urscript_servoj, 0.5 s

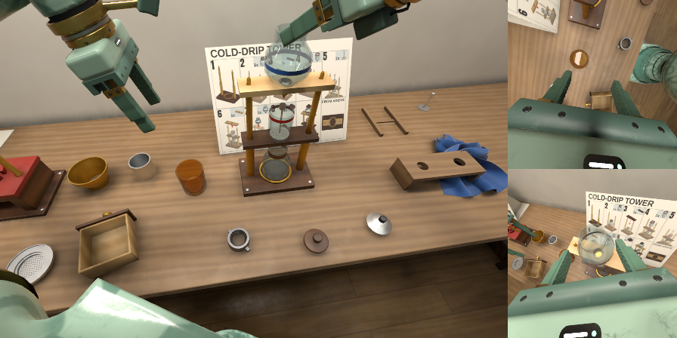R joints 95 15 -58 96 -132 86 -7, 537 79 1199, 40 68 -62, 86 -51 -1, 76. L joints 90 75 -56 123 -116 122 -52, 394 307 1093, 11 -22 -97, -87 -49 1, 68. Torso joints 300. Base. Camera 153 26 1330, 59 22 -78, 35 -94 0
servoj([1.6655, 0.2597, -1.0038, 1.6744, -2.3030, 1.5071, -0.1137]) # right
rq_move(78) # right
servoj([1.5703, 1.3084, -0.9789, 2.1525, -2.0264, 2.1316, -0.9037]) # left
rq_move(96) # left
set_torso([0.300])
set_base([0.000, 0.000, 0.0000])

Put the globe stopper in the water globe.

servoj([1.4824, 0.4653, -1.0108, 1.9416, -2.2295, 1.4637, -0.2124]) # right
rq_move(155) # right
